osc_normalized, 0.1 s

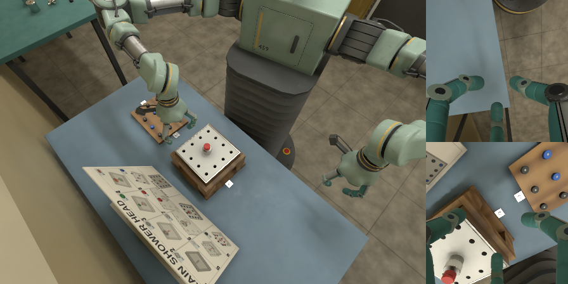R 453 -172 142, 0 0 -100, -98 -18 0, 77, tips 0 -54 147, 38 22 145, -37 21 144. L 371 345 169, 0 0 -100, -100 -7 0, 39, tips 0 27 146, 24 -14 147, -24 -14 147. Base. Camera 744 160 818, -40 -26 -88, -52 85 -1

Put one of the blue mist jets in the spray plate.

[-0.004, -0.082, -0.043, 0.001, -0.001, -0.050, 0.19, 0.000, 0.021, -0.003, -0.022, -0.013, -0.022, 0.022, -0.013, -0.016, 0.000, 0.000, 0.000, 0.000, 0.000, 0.000, 0.44, 0.000, 0.000, 0.000, 0.000, 0.000, 0.000, 0.000, 0.000, 0.000, 0.000, 0.000, 0.000]
